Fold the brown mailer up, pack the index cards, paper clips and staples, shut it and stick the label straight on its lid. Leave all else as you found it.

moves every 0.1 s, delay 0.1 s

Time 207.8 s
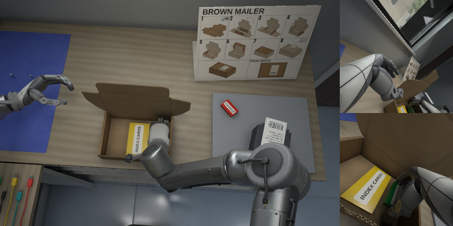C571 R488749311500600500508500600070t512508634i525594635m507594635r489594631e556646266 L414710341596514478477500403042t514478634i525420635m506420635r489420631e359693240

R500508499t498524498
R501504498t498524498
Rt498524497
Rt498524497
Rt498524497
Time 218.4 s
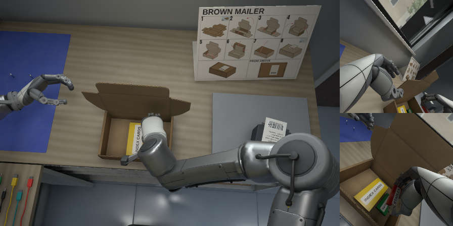C571 R481724308500600499490501599059t512513634i525587635m507588635r489588632e561625266 L414710341596514478477500403042t514478634i525420635m506420635r489420631e359692240

R446498507501509500500t500523497e443509515
R447501506501508500500t500523497e443512511
R454510506501507500500t500523497e450518506
R463521505501506500500t500523497e457526502
R478531503501504500500t500523497e469531499
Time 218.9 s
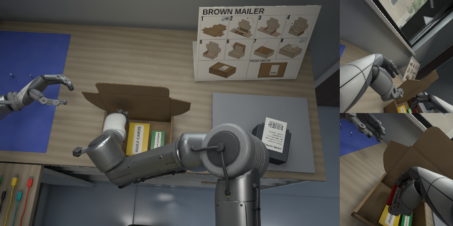C571 R453728312500600499505501600059t512513634i525587635m507588635r489588632e531630273 L414710341596514478477500403042t514478634i525420635m506420635r489420631e359693240

R492536501501502501500t500523497r501496499e482533497
R500539499t500523497e492535495
R502537499t500523497e494533494
R502523499t500523497e496520496
R503508499t500523497r500497500
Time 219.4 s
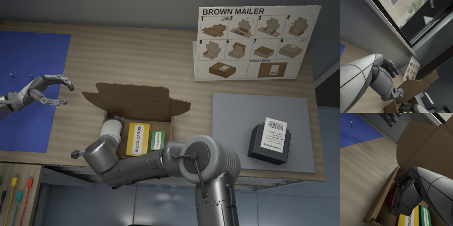C571 R449747313500600500508500600059t512513634i525587635m507588635r489587631e521647271 L414710341596514478477500403042t514478634i525420635m506420635r489420631e359692240

Rt500523497
Rt500523497
Rt500523497
Rt500523497
R502499499t500523497
R503499499t500523497
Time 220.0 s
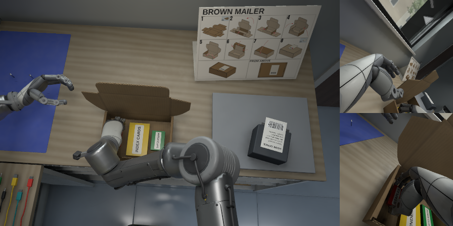C571 R449747313500600500508500600059t512513634i525587635m507588635r489588631e521648271 L414710341596514478477500403042t514478634i525420635m506420635r489420631e359693240

Rt500523497
Rt500523497
R501499499t500523497
Rt500523497
R501502499t500523497
R501507499t500523497
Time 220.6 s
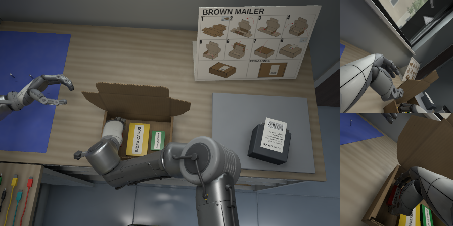C571 R450747313500600500508500600059t512513634i525587635m507588635r489588631e522648271 L414710341596514478477500403042t514478634i525420635m506420635r489420631e359693240

R501511499t500523497
R501512499t500523497
R501508498t500523497
R501503499t500523497
Rt500523497
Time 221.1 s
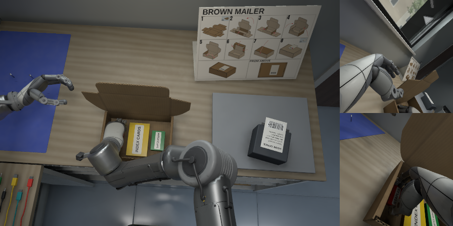C571 R450753313500600500508500600059t512513634i525587635m507588635r489588631e521653270 L414710341596514478477500403042t514478634i525420635m506420635r489420631e359693240

Rt500523497
R501499498t500523497
Rt500523497
Rt500523497
Rt500523497
Rt500523497
R500499498t500523497
Rt500523497
Rt500523497
R501499499t500517498i499490499m500495499r500498500
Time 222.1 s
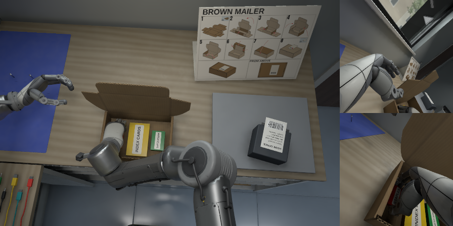C571 R449753313500600500508500600059t512512634i525587636m507588635r489588632e521653270 L414710341596514478477500403042t514478634i525420635m506420635r489420631e359693240

Rt500506500i500497500m500498500r500499500
Rt500499500i500501500m500501500r500501500
hold
Ri500501500m500501500r500501500
Rt500499500i500501500m500501500r500502500
Rt500498500i500503500m500504500r500503500
Rt499494500i500507500m500508500r500507500
Rt499495500
Rt500498500
R501498499
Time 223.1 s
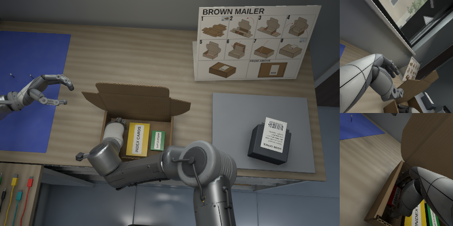C571 R449753313500600500508500600074t511506634i525595636m507596635r489595632e521653270 L414710341596514478477500403042t514478634i525420635m506420635r489420631e359693240

R501493499
R501485499m500499500e499488503
R501469499e502475506
R502454499e507466507
R507449498499499500500e514462506
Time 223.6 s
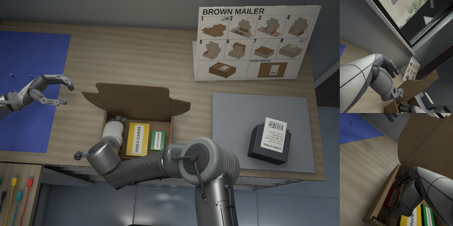C571 R449746313500600501508499600074t511506634i525596636m507596635r489596631e522647271 L414710341596514478477500403042t514478634i525420635m506420635r489420631e359693240

R514452497499498501500e521464504
R531468496499497503500e537473500
R547484495498495504500
R555493494497494505500
R557496493497494505500e560494486
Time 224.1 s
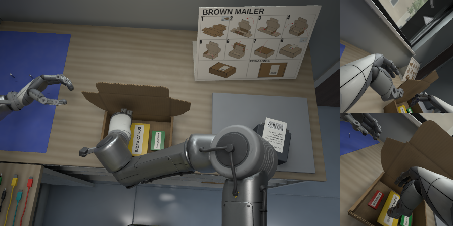C571 R461727312496600500503501600074t511506634i525596636m507596635r489596631e539631272 L414710341596514478477500403042t514478634i525420635m506420635r489420631e359692240

R556496493498495505500e558492481
R554496493498495506500e557493478
R554495494498494506500
R555495494498494505500
R556496493497494505500e547492468
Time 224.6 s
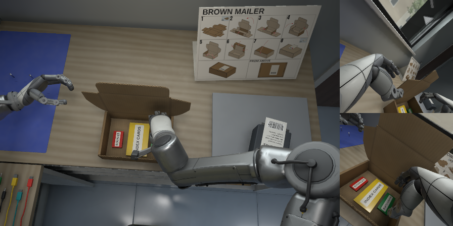C571 R487725309487599496493503600074t511506634i525596636m507596635r489596631e571627261 L414710341596514478477500403042t514478634i525420635m506420635r489420631e359692240

R551495494498495505500e539489470
R532497496499497504500
R512499498
hold
hold
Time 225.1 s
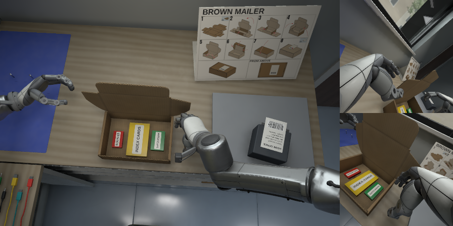C571 R510723306480598492484505599074t511506634i525596636m507596635r489596631e589624248 L414710340596514478477500403042t514478634i525420635m506420635r489420631e359693240

hold
hold
R510497499499498507500t500502500i500497500m500496500r500497500 Lt500498500i500502500m500503500r500503500
R520495499497495514500t501506500i500494500m500493500r500493500 Lt501496500i500504500m500504500r500504500
R525495498497494518500t501509500i500491500m500490500r500490500
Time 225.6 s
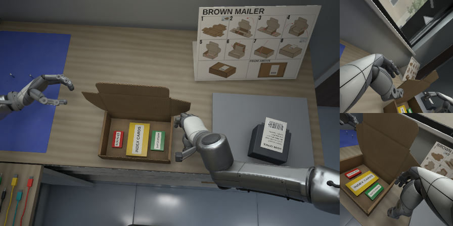C571 R510723306479597491484506599074t511506634i525596636m507596635r489596631e591624246 L414710341596514478477500403042t514478634i525420635m506420635r489420631e359693240

R525495498497495518500t502510500i500490500m500490500r500490500 Lt500492499i500504500
R525496499497496518500t502510500i500489500m500489500r500490500 Lt500501500i500500501
R523495501498496518500t502510500i500489500m500490500r500495500 Lt500499500i500501500m500501500
R521495503498497519500t501508500i500495500m500495500r500495500 Lt500502501i500499500m501500500
R519495505497499519500t500503500i500496500m500497500r500495500 Lt500501501
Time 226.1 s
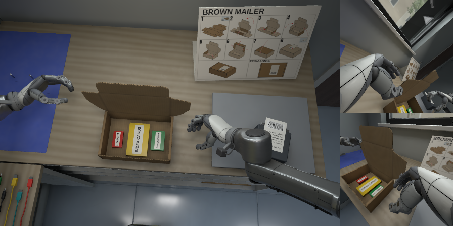C571 R522720306449584482472504596042t514521634i525579636m507579635r489581632e602629234 L414710341596514478477500403033t515473633i525424636m506425635r489423631e359693240

R517495508497501519500t500499500i500499500m499500500r500496500
R515495510498502518500t500504499i499495499m500498499 Lm499500500
R512495512498504518500t500501500i500499500m500499500 Lm499500500
R508494515498506517500t500503500i500498500
R506495517497507517500t500507499i500497499m500498500 Li500501500
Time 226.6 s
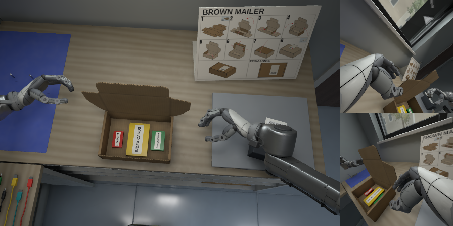C571 R530717310426564479472499596034t514525634i525574635m507576635r489576632e603637231 L414710341596514478477500403034t514474634i525424635m507424635r489423631e359693240

R504495518497508517500t500500501i500501500m500500501
R502494518497509516500t500498500m500501500
R503494518497510516500m500501500
R502495519497510516500
R499495518498510515500 L502499499
